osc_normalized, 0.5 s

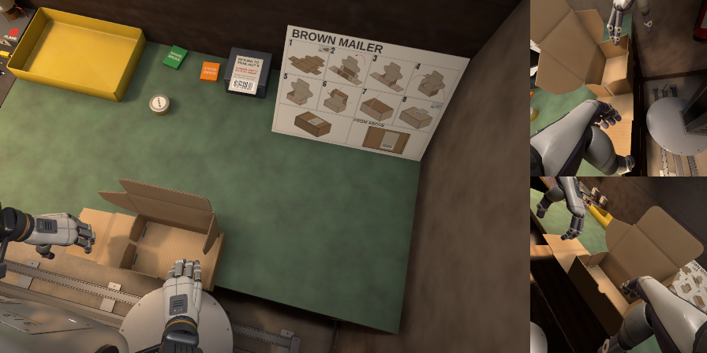R 200 -112 982, 13 6 -99, 91 40 14, 96, tips 15 -12 123, 21 106 124, 4 106 125, -13 106 122, -28 104 102. L 222 182 952, -26 9 -96, -49 85 21, 64, tips 15 -7 124, 21 -86 125, 4 -86 125, -13 -87 122, -28 -89 109. Base. Camera 208 -292 1871, 32 7 -94, 25 -97 1

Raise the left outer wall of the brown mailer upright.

[0.006, 0.002, 0.000, 0.000, 0.000, 0.000, -1.00, 0.000, 0.000, 0.000, 0.000, 0.000, 0.000, 0.000, 0.000, 0.000, 0.000, 0.000, 0.000, 0.000, 0.000, 0.000, 0.000, 0.000, 0.000, 0.000, 0.000, 0.000, 0.09, -0.003, -0.134, 0.004, -0.003, -0.057, -0.003, -0.006, 0.061, 0.010, -0.006, 0.074, 0.003, -0.016, 0.063, 0.015, 0.000, 0.000, 0.000]
